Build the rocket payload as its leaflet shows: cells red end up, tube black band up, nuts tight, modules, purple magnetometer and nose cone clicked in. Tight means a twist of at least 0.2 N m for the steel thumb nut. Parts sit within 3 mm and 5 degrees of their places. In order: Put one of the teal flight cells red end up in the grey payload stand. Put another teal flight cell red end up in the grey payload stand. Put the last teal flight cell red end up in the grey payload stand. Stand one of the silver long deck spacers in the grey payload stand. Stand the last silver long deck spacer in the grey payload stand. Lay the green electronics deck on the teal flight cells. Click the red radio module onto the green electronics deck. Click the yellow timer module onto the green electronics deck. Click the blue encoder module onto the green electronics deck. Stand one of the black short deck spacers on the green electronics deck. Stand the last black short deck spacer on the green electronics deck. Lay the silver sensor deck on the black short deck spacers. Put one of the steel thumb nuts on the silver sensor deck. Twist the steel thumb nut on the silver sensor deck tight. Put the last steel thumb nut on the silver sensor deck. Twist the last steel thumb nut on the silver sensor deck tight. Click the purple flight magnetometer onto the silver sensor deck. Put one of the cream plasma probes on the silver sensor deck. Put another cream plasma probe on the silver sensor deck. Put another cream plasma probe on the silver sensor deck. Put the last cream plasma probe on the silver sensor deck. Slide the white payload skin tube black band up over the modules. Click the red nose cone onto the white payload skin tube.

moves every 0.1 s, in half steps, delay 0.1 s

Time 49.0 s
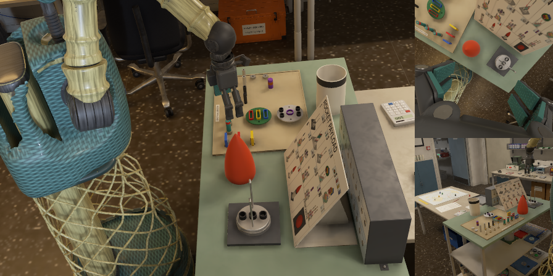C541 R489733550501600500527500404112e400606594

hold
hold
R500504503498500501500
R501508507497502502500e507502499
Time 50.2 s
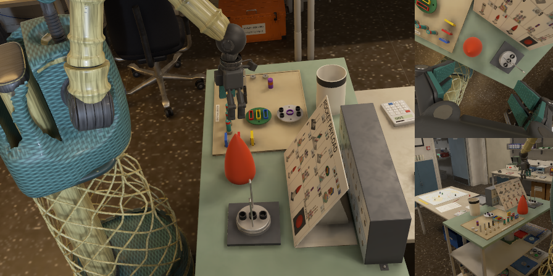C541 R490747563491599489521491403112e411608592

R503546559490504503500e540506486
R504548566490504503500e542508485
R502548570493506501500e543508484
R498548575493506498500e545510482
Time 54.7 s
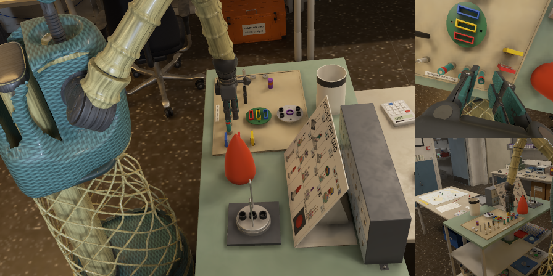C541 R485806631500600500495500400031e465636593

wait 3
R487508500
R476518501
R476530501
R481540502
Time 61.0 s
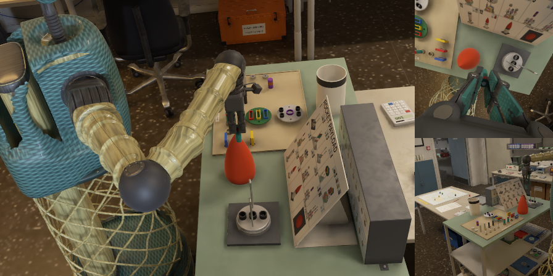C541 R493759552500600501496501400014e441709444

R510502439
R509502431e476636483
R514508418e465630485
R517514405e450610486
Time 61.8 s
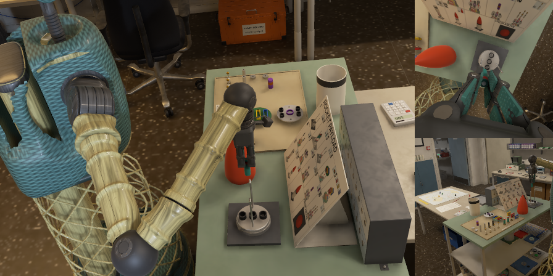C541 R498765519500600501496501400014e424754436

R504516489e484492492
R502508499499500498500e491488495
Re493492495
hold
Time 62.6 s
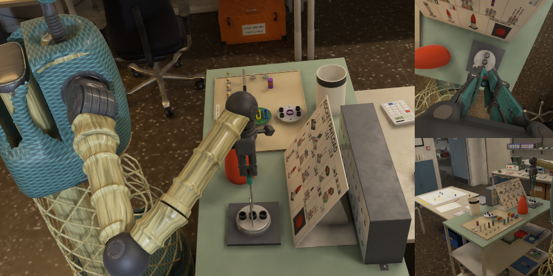C541 R499768517500600500496500400014e421753435

hold
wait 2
R499510496e489500496
R495526491500502500500e477502493
R495552494e471510492
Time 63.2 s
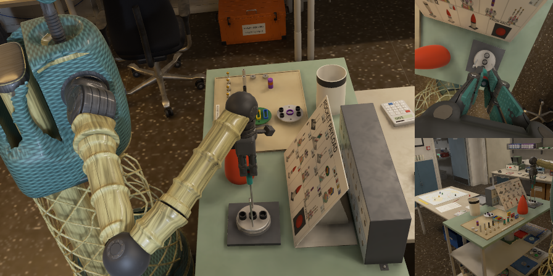C541 R499770516500600500496500400014e419753435

R498574497
R498592501
R500596503
R498586501
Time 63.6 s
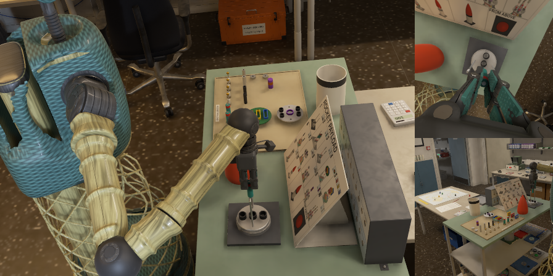C541 R498787516499600500495500400014e414755434

R497566500
R498546501
R498528501
R498514501
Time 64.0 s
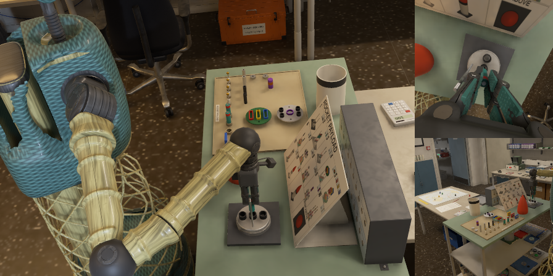C541 R498800516500600500495500400014e411756433

R498506501
R500502503
hold
hold
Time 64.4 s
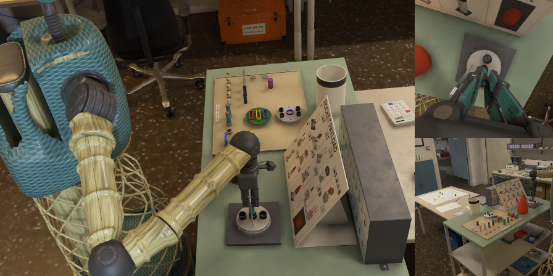C541 R498802516500600500495500400014e411756433

hold
hold
hold
R500496503
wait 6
R500500500
R499502498
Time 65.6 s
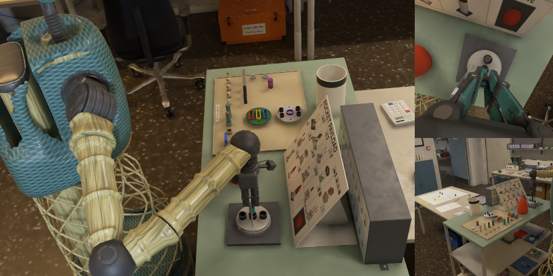C541 R498802516500600500495500400014e411756433

R499504498
R500508500
R501510502
R500510503e497508500
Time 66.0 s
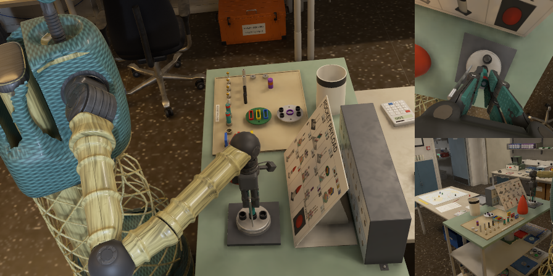C541 R498803516500600500495500400014e411756433

R498510501
R498510501
R498510501
R498510501
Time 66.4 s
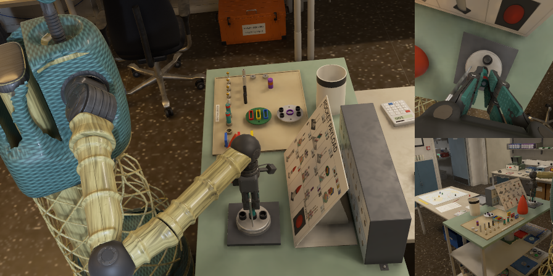C541 R498806516500600500495500400014e411757433

R498510501
R498510501
R498508501
hold
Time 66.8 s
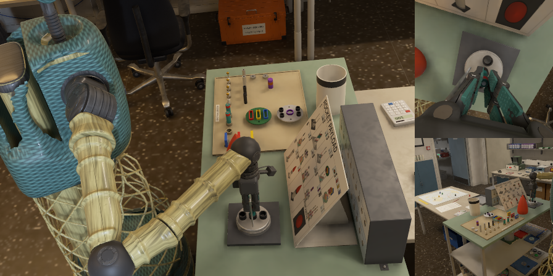C541 R498808516500600500495500400014e410757433

hold
R500504500501500502510
R500500500501500502507
hold
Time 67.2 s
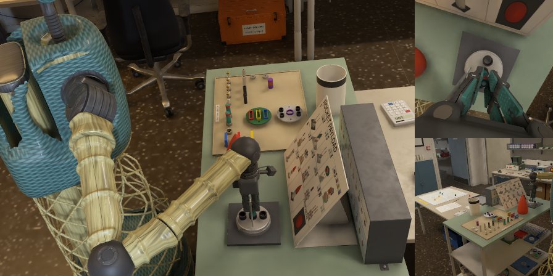C541 R498808516500600500495500400019e410757433

hold
R500498503
hold
hold
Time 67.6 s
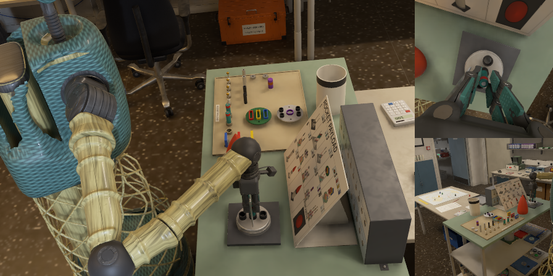C541 R498808516500600500495500400021e411757433

hold
R498496501
R498486501e497490500
R500472500e497474500
R500458500e500458500
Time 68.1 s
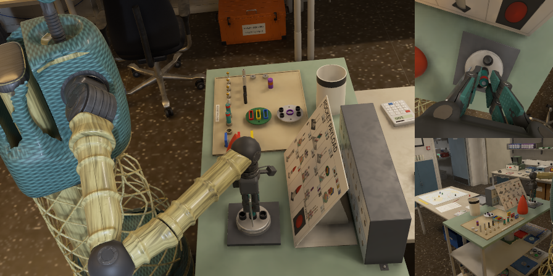C541 R498806516500600500495500400021e410755433

R498448501e500454500
R500442503e500454500
R498446501e500454500
R498452501e500454500
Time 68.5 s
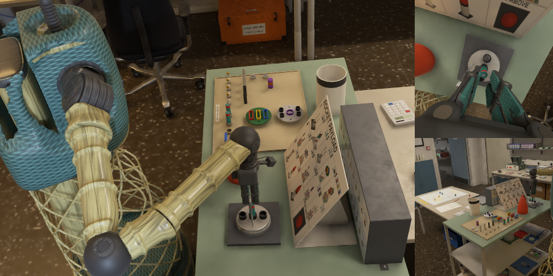C541 R498793516500600500495500400021e411745433

R498454501e500454500
R501456502e500454500
R501456502e500454500
R498456501e499454498
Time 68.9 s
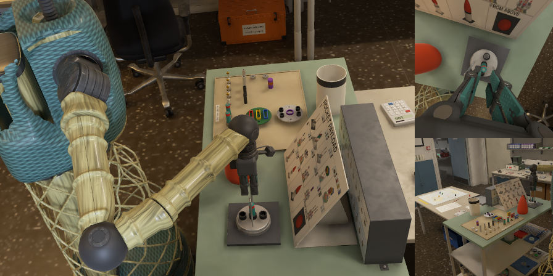C541 R498785516500600500495500400021e411735434

R498458501e499456498
R498466501e499460498
R501480502e500472500
Re500488500
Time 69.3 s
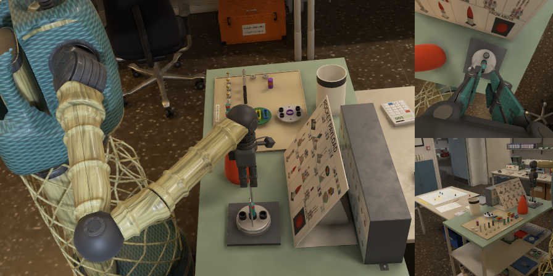C541 R498777516500600500495500400021e411727433

hold
hold
hold
hold
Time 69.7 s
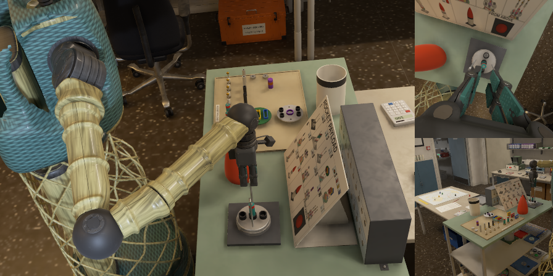C541 R499777516500600500495500400021e411726433

hold
R501498507 B500500498
R502498509 B500500495
R505498509 B500500491
R506500511500498500500 B500500488
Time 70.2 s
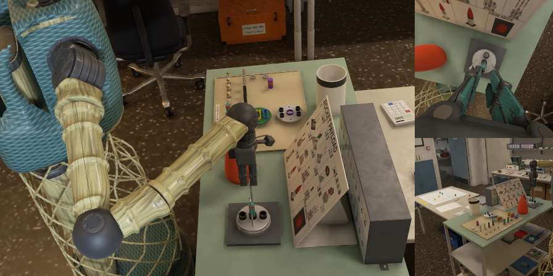C541 R498777515500600500494500400021e410725433

R507498515500496500500 B500500485
R510498523500496500500 B500500483
R514498527500496500500 B500500482
R518500532500494500500 B500500481
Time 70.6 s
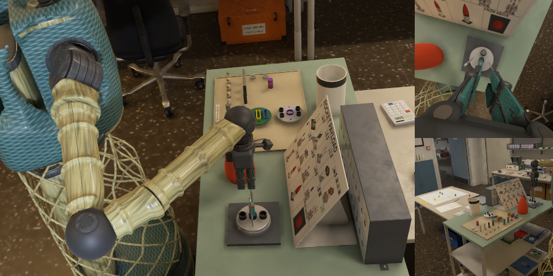C541 R496777512500600500492500400021e408720430

R519498536502492499500 B500500479
R521498539502492499500 B500500478
R521498539500492500500 B500500478
R524498543500492500500 B500500479
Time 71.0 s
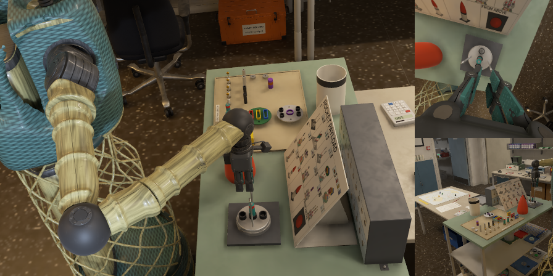C541 R495777510500600500491500400021e408710427

R526498543500492500500 B500500480
R525498541500492500500 B500500481
R521498539502494499500 B500500482
R520498538502494499500 B500500484
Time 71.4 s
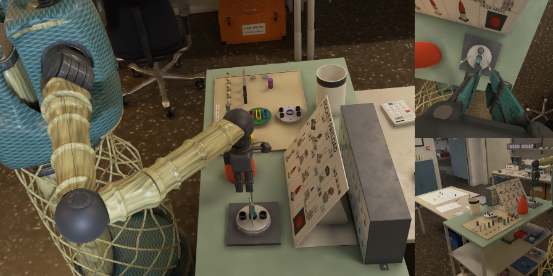C541 R495777510499600500491500400021e411698427

R519498536500494500500 B500500487
R519498534500494500500 B500500489
R517500528500494500500 B500500492
R513500523502496499500 B500500495
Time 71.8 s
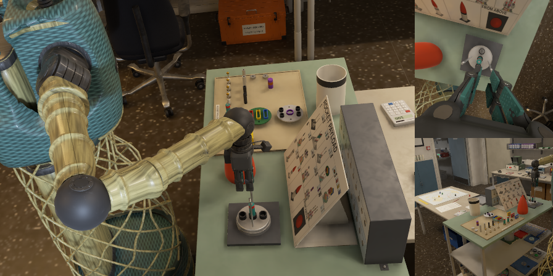C541 R496777512500600500492500400021e415689428

R509498518502496499500
R507498515
R506498513500498500500
R505498509
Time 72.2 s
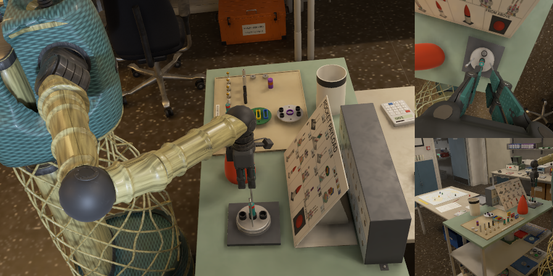C541 R498777514500600500494500400021e418686430

hold
hold
hold
Re501492502
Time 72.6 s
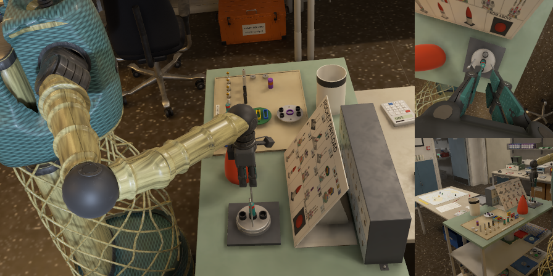C541 R498777515500600501494501400021e419686430

Re508478507
Re510466510
Re506464508
Re509462511
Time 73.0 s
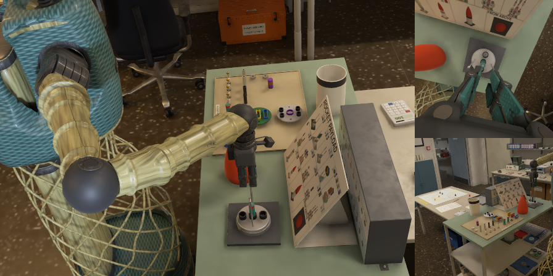C541 R498777515500600501494501400021e420679432

Re511456514
Re514450517
Re516448520
R500498503e519444524
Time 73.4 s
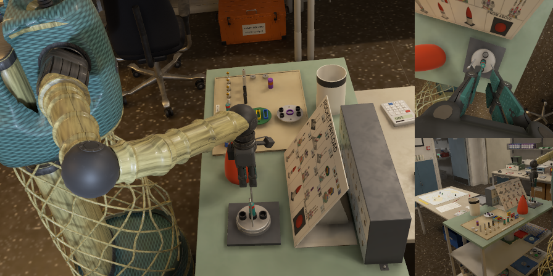C541 R498777515500600501494501400021e423669435

Re518440526
Re518438529
Re519436534
Re520434538
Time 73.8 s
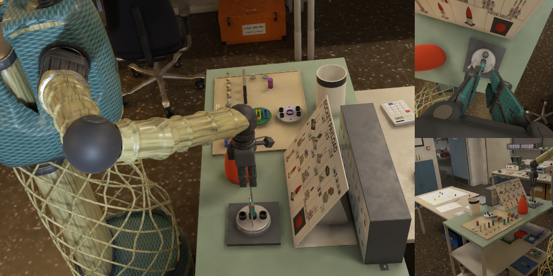C541 R498777515500600501494501400021e427656441

Re522434541
R498498501e523434545
Re523434548
Re523438551
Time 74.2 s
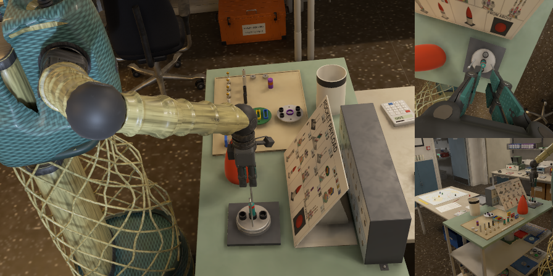C541 R498777515500600500494500400021e432642451

Re524440553
R500498500e525444554
Re523448555
Re523450558
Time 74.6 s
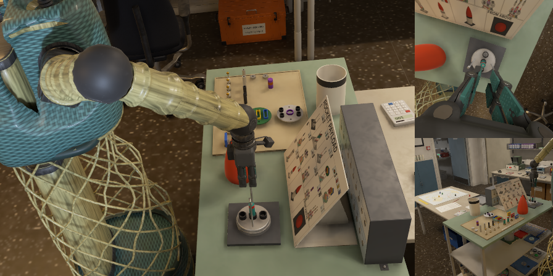C541 R498777515500600500494500400021e437629462

Re523454558
R498498501e521460555
Re513476536
hold
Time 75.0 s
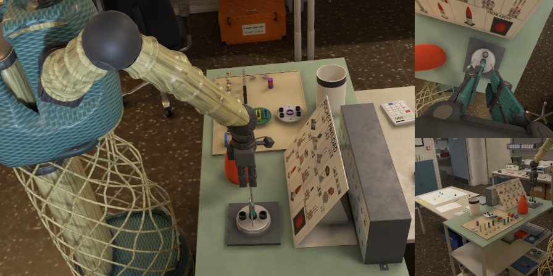C541 R498777515500600500494500400021e441621473

hold
hold
hold
hold
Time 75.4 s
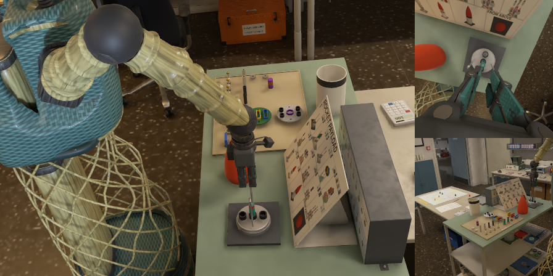C541 R498777515500600500494500400021e441621473

R498484501
R500466500
R498448501
R499440508e457478488
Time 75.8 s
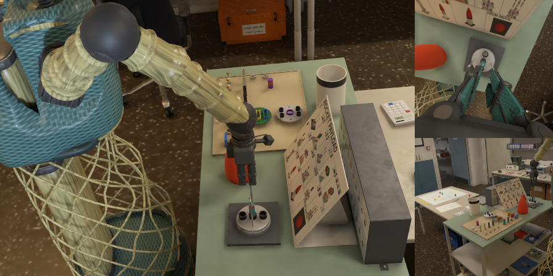C541 R498772515500600500494500400021e436618472

R498448532e477478503
R495464558e504476528
R493484585e532474556
R491496604e548476574
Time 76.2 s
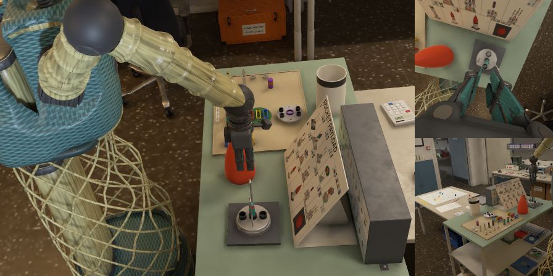C541 R497762523500600500494500400021e436612478

R490504613e554480585
R487510612e558484589
R488514611e559488594
R488518611e557492598
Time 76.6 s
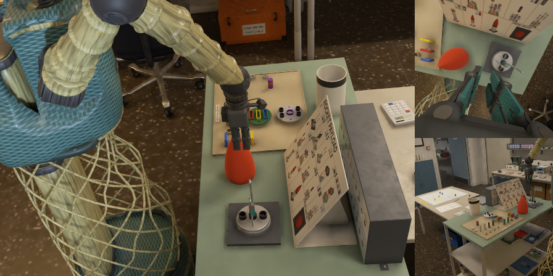C541 R495764547500600500494500400021e449608498

R488522611e554498603
R488522611e550502606
R488524611e546504606
R489526608e543510609
